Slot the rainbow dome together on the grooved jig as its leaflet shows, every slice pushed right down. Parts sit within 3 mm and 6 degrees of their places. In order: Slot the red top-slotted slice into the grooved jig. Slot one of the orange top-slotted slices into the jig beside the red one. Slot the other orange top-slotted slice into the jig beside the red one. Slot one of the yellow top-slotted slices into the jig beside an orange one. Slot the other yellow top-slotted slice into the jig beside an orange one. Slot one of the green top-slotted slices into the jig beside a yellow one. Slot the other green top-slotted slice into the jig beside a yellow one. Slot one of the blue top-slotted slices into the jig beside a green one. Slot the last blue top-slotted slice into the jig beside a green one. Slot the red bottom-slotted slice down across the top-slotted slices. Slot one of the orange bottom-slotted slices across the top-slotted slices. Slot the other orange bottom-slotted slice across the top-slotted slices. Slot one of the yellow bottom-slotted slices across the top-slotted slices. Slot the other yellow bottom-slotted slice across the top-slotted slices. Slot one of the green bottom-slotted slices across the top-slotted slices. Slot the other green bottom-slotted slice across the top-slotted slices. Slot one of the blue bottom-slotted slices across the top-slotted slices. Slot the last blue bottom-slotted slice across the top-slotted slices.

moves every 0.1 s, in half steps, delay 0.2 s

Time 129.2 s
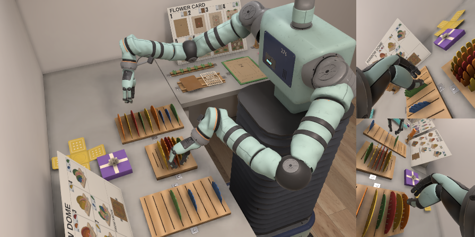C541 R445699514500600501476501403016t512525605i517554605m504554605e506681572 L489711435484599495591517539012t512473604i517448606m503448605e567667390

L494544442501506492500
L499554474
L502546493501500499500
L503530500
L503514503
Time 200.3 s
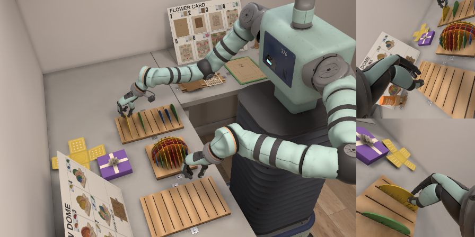C541 R436724517490599497403490480000t513530604i514548605m506537562e522700564 L503699417500600500599500483013t513474604i518448605m503448605e589641375

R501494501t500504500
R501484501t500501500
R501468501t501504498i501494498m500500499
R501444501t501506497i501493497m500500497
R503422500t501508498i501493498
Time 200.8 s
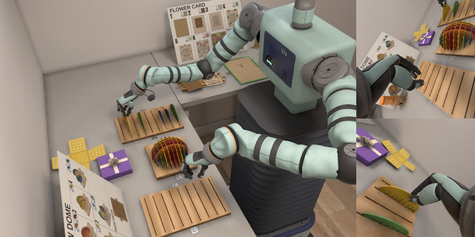C541 R435721517490599497403490480000t512532605i514544606m506537562e522700564 L503699417500600500599500483013t513474604i518448605m503448605e589641375

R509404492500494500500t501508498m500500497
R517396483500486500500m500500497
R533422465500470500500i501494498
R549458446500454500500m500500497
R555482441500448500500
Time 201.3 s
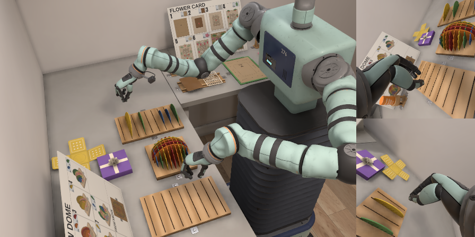C541 R438699514490599496405489472000t513535604i514542605m506537557e517695560 L503699417500600500599500483013t513474604i518448605m503448605e589641375

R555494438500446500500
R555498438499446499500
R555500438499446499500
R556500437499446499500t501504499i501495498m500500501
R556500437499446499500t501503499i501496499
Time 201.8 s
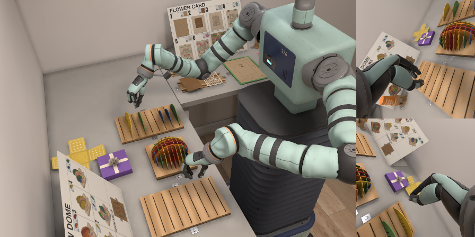C541 R453695497492599492430489430000t512534604i514542605m506537555e517695558 L503699417500600500599500483013t513474604i518448605m503448605e589641375

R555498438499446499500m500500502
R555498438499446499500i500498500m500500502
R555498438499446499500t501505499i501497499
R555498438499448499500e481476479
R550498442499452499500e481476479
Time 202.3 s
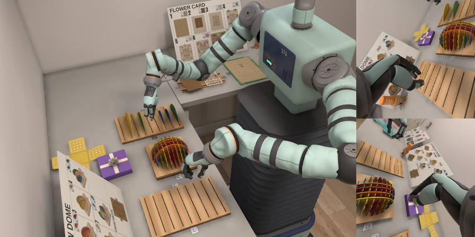C541 R468695479497599489474489404000t512534604i514543605m506537557e515693553 L503699417500600500599500483013t513474604i518448605m503448605e589641375

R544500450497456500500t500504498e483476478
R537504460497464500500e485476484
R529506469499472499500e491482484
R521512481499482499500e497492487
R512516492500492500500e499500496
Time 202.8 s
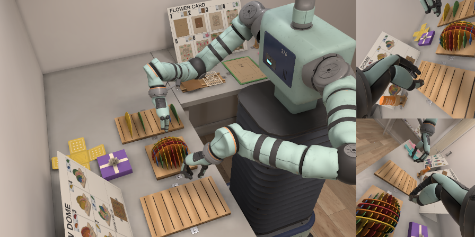C541 R480696465502599489514489402000t512534604i515543606m506537557e511687547 L503699416500600500599500483013t513474604i518448605m503448605e589641375

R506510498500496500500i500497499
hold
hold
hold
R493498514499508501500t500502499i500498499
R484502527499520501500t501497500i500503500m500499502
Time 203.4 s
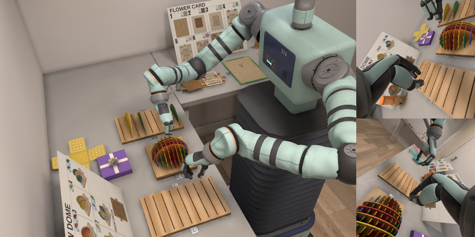C541 R482699462503599489520488403000t512534604i515543606m506537557e511686545 L503699417500600500599500483013t513474604i518448605m503448605e589641375

R472506544497532503500t500492500i499509500m500499504
R463506554494540502500t500491500i499510500m499500504
R455508564494548502500i498508500
R450510568496554504500i499503500
R450510571496556504500t500499500i499501500m500500501e529528539
